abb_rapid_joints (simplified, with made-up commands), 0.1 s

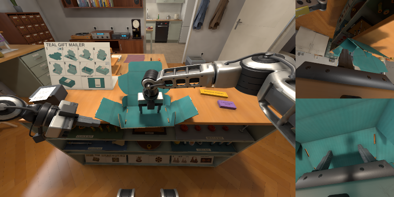R joints 93 13 -106 88 -95 72 -107, 470 -10 16, 14 1 -99, 6 -100 0, 80. L joints 9 93 -24 132 -58 37 -53, 336 194 100, 24 -73 -64, 95 31 -1, 0. Torso joints 335. Base. Head 0 42. Camera 122 0 415, 75 0 -67, 0 -100 0
T_ROB_R: MoveAbsJ [92.8,13.5,-106.3,87.9,-94.8,71.8,-107.3], v10, fine, tool0;
T_ROB_R: g_MoveTo 79.5;
T_ROB_L: MoveAbsJ [8.8,93.3,-23.7,132.1,-58.2,37.4,-52.9], v10, fine, tool0;
T_ROB_L: g_MoveTo 0.0;
Set_torso [335.2];
Set_base [0.0,0.0,0.0];
Set_head [0.1,41.9];

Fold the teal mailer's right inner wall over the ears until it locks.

T_ROB_R: MoveAbsJ [91.9,13.5,-106.8,87.5,-95.1,71.1,-107.7], v80, fine, tool0;
T_ROB_R: g_MoveTo 79.6;
T_ROB_L: MoveAbsJ [16.4,90.8,-29.1,131.0,-59.6,40.4,-50.4], v400, fine, tool0;
Set_torso [332.9];
Set_head [0.2,41.8];
